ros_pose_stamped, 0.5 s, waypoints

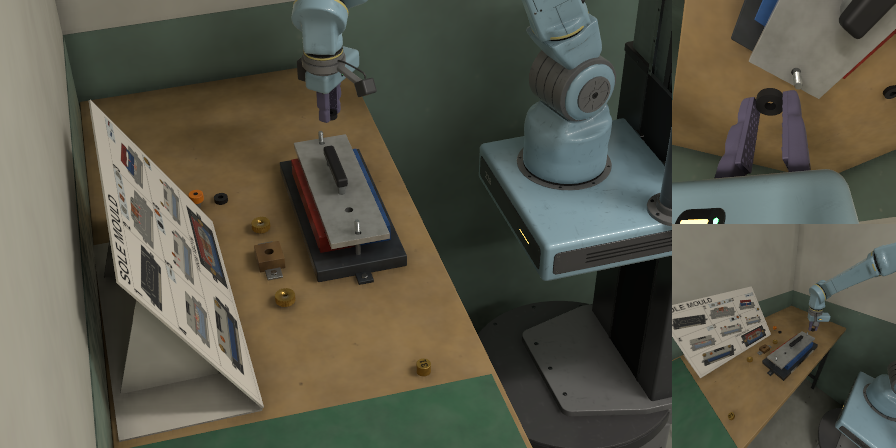R 489 -12 116, 1 0 -100, 71 70 1, 21. Base. Camera 808 1521 1106, -16 -77 -62, -97 24 -4
pose: {position: {x: 0.4888, y: -0.0116, z: 0.1161}, orientation: {x: 0.386, y: 0.922, z: 0.002, w: 0.005}}
gripper: {position: 0.0214}
base: {forward: 0.0000, left: 0.0000, turn_left: 0.000}

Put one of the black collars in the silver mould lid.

pose: {position: {x: 0.5071, y: 0.0026, z: 0.1047}, orientation: {x: 0.265, y: 0.964, z: 0.002, w: 0.004}}
gripper: {position: 0.0000}
base: {forward: 0.0000, left: 0.0003, turn_left: 0.000}
